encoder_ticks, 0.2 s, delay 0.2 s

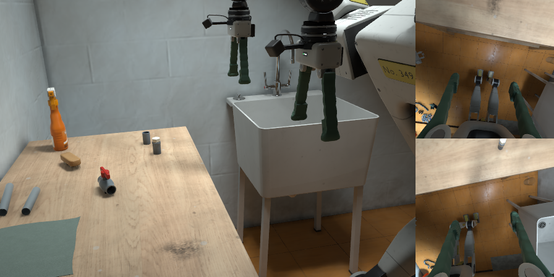R joints 14 138 38 120 -71 43 153, 459 -366 269, 2 1 -100, -2 -100 -1, 124. L joints 159 16 -89 115 -84 37 -168, 427 77 246, 0 0 -100, 0 -100 0, 124. Torso joints 377. Camera 768 758 483, -17 -93 -33, -98 19 -4
2213,3618,2483,3412,1242,2535,3789,124,3858,2225,1033,3357,1096,2464,136,124,377

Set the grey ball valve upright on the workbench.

2259,3595,2423,3411,1263,2511,3777,124,3857,2224,1033,3358,1097,2463,137,124,378
